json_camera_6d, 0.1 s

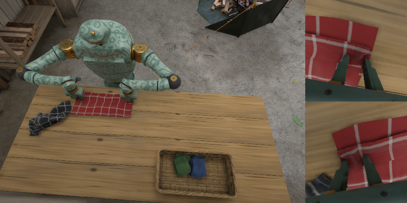R -532 -19 1260, -1 48 88, 100 5 -1, 31. L -163 -1 1256, -1 48 88, 100 6 -2, 29. Base. Camera 1900, 1 -48 -88
{"right": {"position": [-0.532, -0.019, 1.260], "rotation": [0.051, -0.875, 0.482, 0.999, 0.051, -0.013], "gripper": 0.031}, "left": {"position": [-0.163, -0.001, 1.256], "rotation": [0.065, -0.874, 0.482, 0.998, 0.062, -0.023], "gripper": 0.029}, "base": [0.000, 0.000, 0.000]}

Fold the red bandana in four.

{"right": {"position": [-0.532, -0.019, 1.261], "rotation": [0.051, -0.875, 0.481, 0.999, 0.050, -0.013], "gripper": 0.025}, "left": {"position": [-0.163, -0.001, 1.257], "rotation": [0.065, -0.874, 0.482, 0.998, 0.062, -0.023], "gripper": 0.025}, "base": [0.000, 0.000, 0.000]}
